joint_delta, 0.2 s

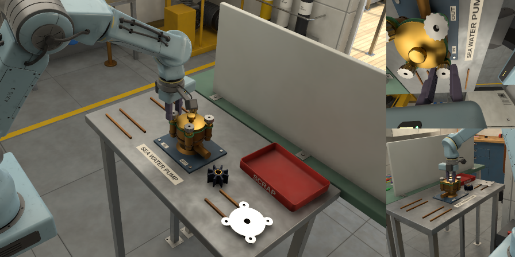R joints 43 29 39 100 -40 69 -115, 536 -127 119, 0 0 -100, -99 -17 0, 24. Torso joints 478. Base. Camera 31 -811 717, 52 61 -60, 78 -63 4

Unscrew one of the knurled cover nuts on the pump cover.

R534515549494463518317490
